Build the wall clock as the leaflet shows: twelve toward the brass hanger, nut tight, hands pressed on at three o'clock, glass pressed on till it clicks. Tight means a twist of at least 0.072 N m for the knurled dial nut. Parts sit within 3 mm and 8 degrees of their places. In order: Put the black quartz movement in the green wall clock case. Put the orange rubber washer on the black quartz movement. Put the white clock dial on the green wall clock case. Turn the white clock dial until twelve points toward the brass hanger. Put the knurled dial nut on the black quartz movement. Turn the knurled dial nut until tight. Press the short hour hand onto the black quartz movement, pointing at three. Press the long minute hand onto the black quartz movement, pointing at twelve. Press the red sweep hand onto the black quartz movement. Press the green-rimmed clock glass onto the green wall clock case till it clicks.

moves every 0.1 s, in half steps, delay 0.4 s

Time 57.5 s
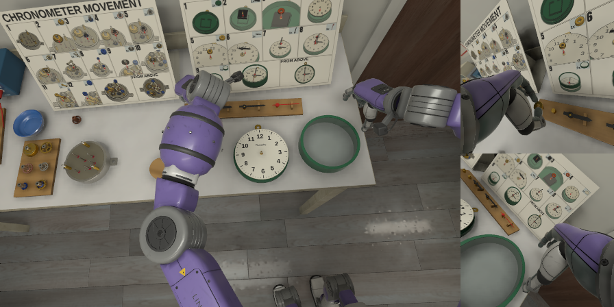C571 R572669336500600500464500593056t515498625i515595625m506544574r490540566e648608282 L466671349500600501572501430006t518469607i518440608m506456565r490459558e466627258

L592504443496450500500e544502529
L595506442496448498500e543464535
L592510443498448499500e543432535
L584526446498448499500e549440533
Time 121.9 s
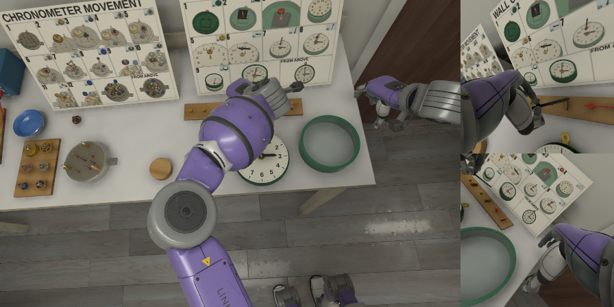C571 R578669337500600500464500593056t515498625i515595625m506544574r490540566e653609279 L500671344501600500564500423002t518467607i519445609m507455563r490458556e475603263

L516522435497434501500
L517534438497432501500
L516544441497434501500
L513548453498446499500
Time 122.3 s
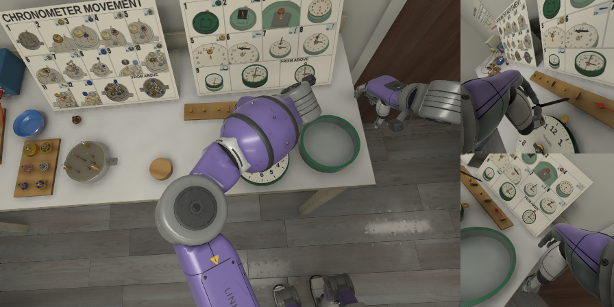C571 R578669337500600500464500593056t515498625i515595625m506544574r490540566e653609279 L503669330501600501593500462002t518467607i519445609m507455563r490458556e479600265

L509548467498462499500
L506532483498480499500
L502512495
L501500498498498499500
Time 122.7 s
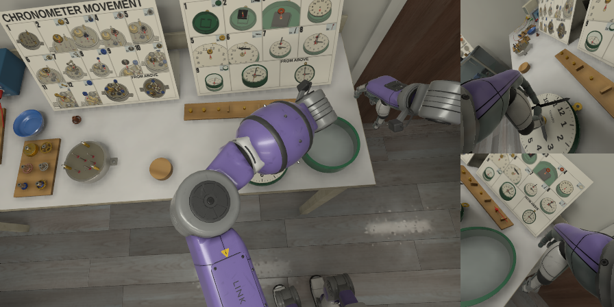C571 R578669337500600500464500593056t515498625i515595625m506544574r490540566e653609279 L507675317500600501599500510002t518467607i519445609m507455563r490458556e483605267

hold
hold
L500502500
L500504500500502500500e502494501
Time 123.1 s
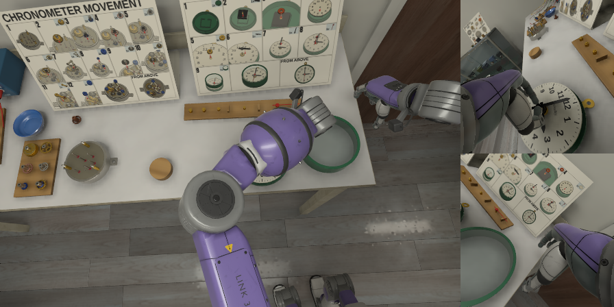C571 R578669337500600500464500593056t515498625i515595625m506544574r490540566e653609279 L508682312500600501596500528002t518467607i519445609m507455563r490458556e484611268

L497508501
L497508501
L500508500
L500508500
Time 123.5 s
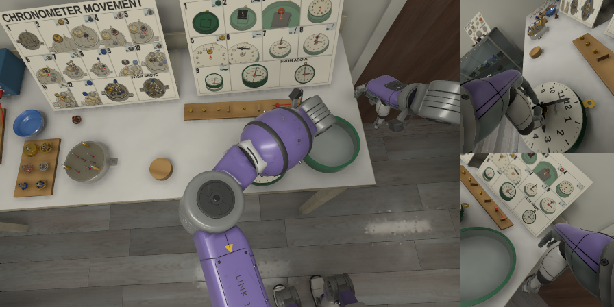C571 R578669337500600500464500593056t515498625i515595625m506544574r490540566e653609279 L508682312501600500596499528002t518467607i519445609m507455563r490458556e484611268

L500508500
L500510500
L500510500
hold
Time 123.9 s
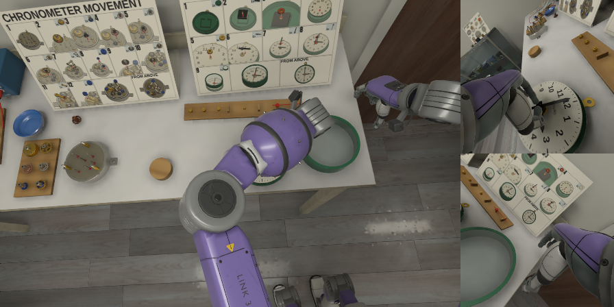C571 R578669337500600500464500593056t515498625i515595625m506544574r490540566e653609279 L508684312501600500596499527002t518467607i519445609m507455563r490458556e485611268

hold
L500500500
hold
hold
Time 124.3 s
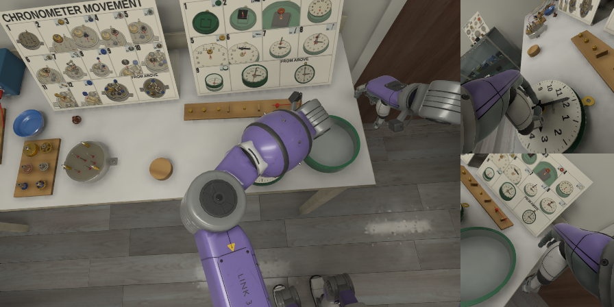C571 R578669337500600500464500593056t515498625i515595625m506544574r490540566e653609279 L508685312500600500596499527002t518467607i519445608m507455563r490458556e485612269

hold
Lt500494496i501506497r500499500
L500502500t500497499i500503499
L498504499t500501500i500499500r500501500
Lr500501500
Lt500502500i500497500
Lt500503500
L500502500t500505501i499495500m500500501
